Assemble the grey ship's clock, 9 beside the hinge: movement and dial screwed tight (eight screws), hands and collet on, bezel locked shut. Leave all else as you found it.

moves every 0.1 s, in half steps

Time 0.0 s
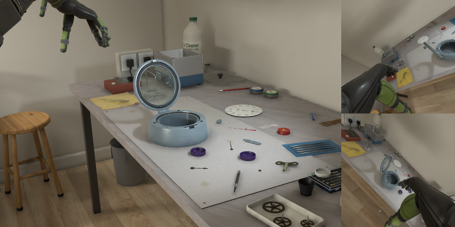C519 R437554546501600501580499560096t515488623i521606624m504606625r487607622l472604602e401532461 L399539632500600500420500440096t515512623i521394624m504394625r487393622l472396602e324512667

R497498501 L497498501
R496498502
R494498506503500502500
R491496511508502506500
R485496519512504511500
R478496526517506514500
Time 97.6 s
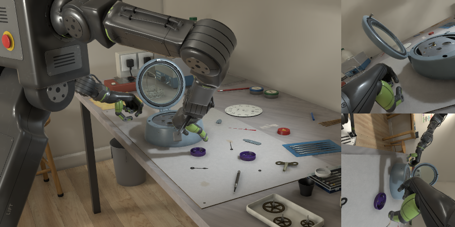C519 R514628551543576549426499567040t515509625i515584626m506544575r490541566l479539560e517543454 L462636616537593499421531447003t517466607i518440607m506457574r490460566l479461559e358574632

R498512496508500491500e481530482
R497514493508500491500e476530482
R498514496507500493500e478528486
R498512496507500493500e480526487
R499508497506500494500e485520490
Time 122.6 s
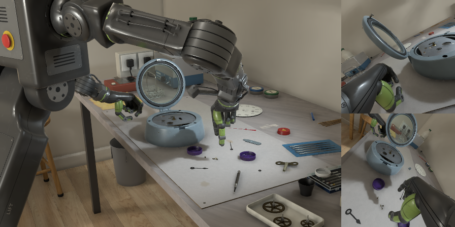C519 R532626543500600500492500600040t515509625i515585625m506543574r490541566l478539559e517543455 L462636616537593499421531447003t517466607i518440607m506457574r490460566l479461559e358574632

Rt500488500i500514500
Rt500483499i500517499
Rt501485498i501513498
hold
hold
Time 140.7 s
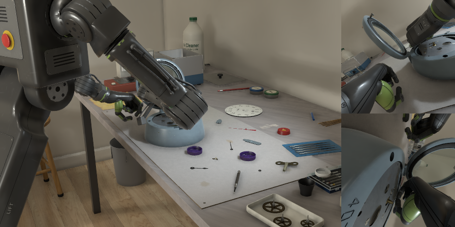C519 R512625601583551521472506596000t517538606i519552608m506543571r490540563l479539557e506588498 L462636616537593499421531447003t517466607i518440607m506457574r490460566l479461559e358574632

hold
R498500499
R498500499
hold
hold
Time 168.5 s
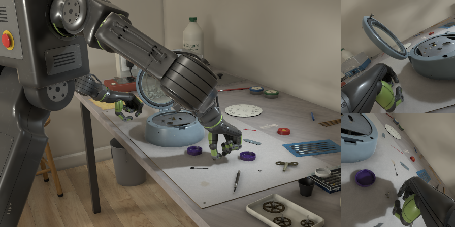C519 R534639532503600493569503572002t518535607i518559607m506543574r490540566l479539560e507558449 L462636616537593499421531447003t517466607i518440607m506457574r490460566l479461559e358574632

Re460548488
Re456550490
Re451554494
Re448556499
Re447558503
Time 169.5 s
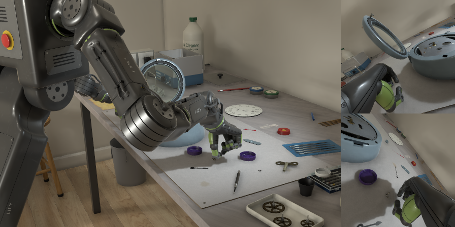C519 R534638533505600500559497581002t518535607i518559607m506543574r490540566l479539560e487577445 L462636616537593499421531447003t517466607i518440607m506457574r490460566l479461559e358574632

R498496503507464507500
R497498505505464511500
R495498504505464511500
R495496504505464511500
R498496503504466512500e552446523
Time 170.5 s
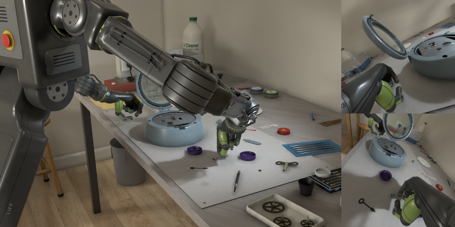C519 R532638535483599502495498600002t518535607i518559607m506543574r490540566l479539560e507561451 L462636616537593499421531447003t517466607i518440607m506457574r490460566l479461559e358574632

R494496506499462512500
R494498506499464512500
R494498506499464512500
R496500507498464511500
R494506508499470509500
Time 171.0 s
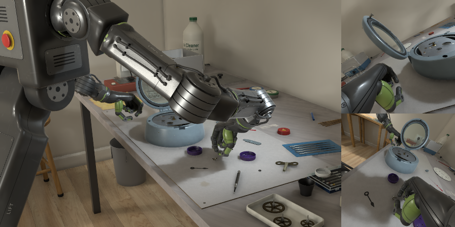C519 R531638536473596493462496593002t518535607i518559607m506543574r490540566l479539560e510570462 L462636616537593499421531447003t517466607i518440607m506457574r490460566l479461559e358574632

R495516511498480506500
R496518509498490503500
R497510505
hold
hold
hold
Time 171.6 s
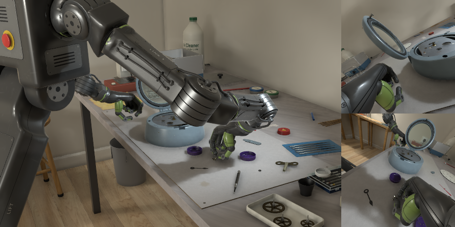C519 R530641538471595491456496590002t518535607i518559607m506543574r490540566l479539560e511574469 L462636616537593499421531447003t517466607i518440607m506457574r490460566l479461559e358574632

hold
hold
R497500505500494500500
R496504509500490500500
R496502509
hold
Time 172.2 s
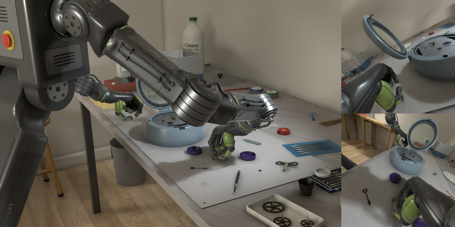C519 R530642539472595489453496588002t518535607i518559607m506543574r490540566l479539560e511575472 L462636616537593499421531447003t517466607i518440607m506457574r490460566l479461559e358574632

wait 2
R498498499
R498500499
R498502499
hold
R497500501
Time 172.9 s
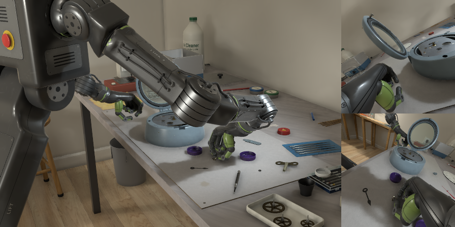C519 R530643539472595489453496588002t518535607i518559607m506543574r490540566l479539560e511576472 L462636616537593499421531447003t517466607i518440607m506457574r490460566l479461559e358574632

R497500501
R498502499
hold
R497496501
R497496501
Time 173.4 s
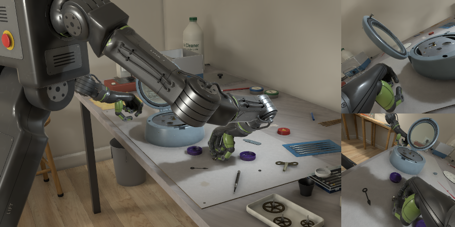C519 R530643539472595489453496588001t518535607i518559607m506543574r490540566l479539560e511576472 L462636616537593499421531447003t517466607i518440607m506457574r490460566l479461559e358574632

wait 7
R497496498
hold
hold
hold
hold
hold
R498498499
hold
hold
R497498501
hold
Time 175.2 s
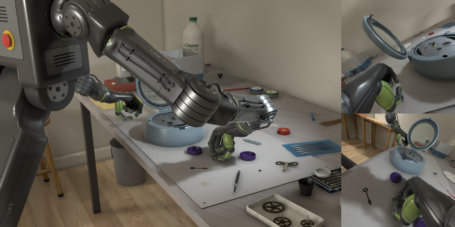C519 R530643539472595489453496588002t518535607i518559607m506543574r490540566l479539560e511576472 L462636616537593499421531447003t517466607i518440607m506457574r490460566l479461559e358574632

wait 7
R498500499
hold
hold
Rt500505500i501496500
hold
Ri500496500
Rt499503500i500496500
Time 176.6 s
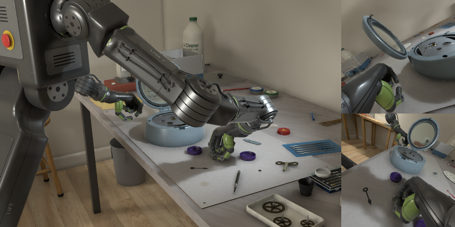C519 R530643539472595489453496588000t518539606i519555608m506543574r490540566l479539560e511576472 L462636616537593499421531447003t517466607i518440607m506457574r490460566l479461559e358574632

Ri500496500
Rt499499500i500499500
Rt500499499i500499499m500501499r500500499l500500499
Rr500501498
Rt500501499i500498499m500500498l500500498
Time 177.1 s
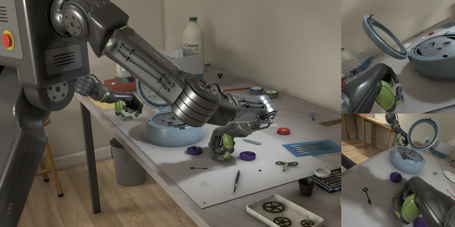C519 R530643539472595489453496588000t518539606i519554608m506544573r490541564l478539559e511576472 L462636616537593499421531447003t517466607i518440607m506457574r490460566l479461559e358574632

Rt500501500
hold
hold
R497494501r500500499
R497492501
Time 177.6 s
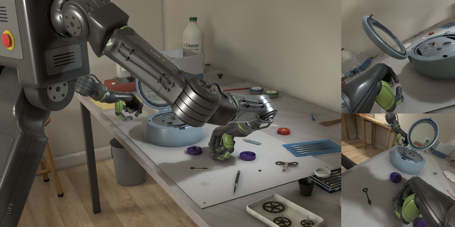C519 R530643539472595489453496588000t518539606i519553608m506543572r490541563l478539558e511576472 L462636616537593499421531447003t517466607i518440607m506457574r490460566l479461559e358574632

R498488499
R498488499
R497492501
hold
hold
R497480501499500494500
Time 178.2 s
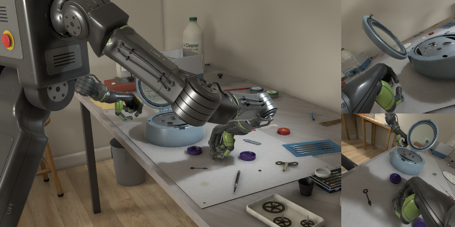C519 R530641539472595489453496588000t518539606i519553608m506543572r490541563l478539557e511575471 L462636616537593499421531447003t517466607i518440607m506457574r490460566l479461559e358574632

R498462503497500486500
R496456507503502478500
R492456512512504472500
R490456515516504469500
R489458517516504469500
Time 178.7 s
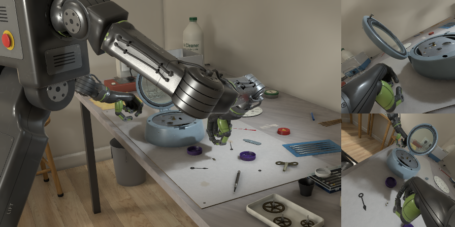C519 R530631542492600495454501589000t518539606i519553608m506543572r490541563l478539557e512567461 L462636616537593499421531447003t517466607i518440607m506457574r490460566l479461559e358574632

R489458517517504468500
R489458517517504468500
R488460521516504469500
R484462531516506472500
R477472557512512479500
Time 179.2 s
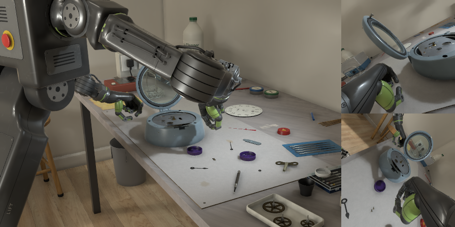C519 R528620548521597509459500591000t518539606i519553608m506543572r490541563l478539557e511556453 L462636616537593499421531447003t517466607i518440607m506457574r490460566l479461559e358574632

R469484583506516487500
R468492599503518495500
R468496599501520498500
R468496599498520499500
R469496593499518497500
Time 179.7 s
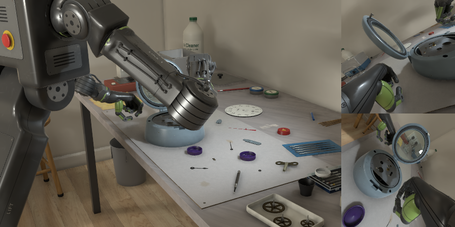C519 R521619573528596507475500597000t518539606i519553608m506543572r490541563l478539557e509579473 L462636616537593499421531447003t517466607i518440607m506457574r490460566l479461559e358574632

R474496567503514488500
R483500537506508477500
R489500512506502470500
R493502500508500467500
R495502497509500465500
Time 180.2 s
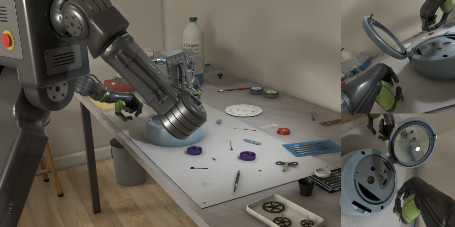C519 R517618583548588509482500598000t518539606i519553608m506543572r490541563l478539557e504588482 L462636616537593499421531447003t517466607i518440607m506457574r490460566l479461559e358574632

R494502498507500464500
R494502498507500464500
R494506498506500466500
R496516499505500474500
R497524498504500483500
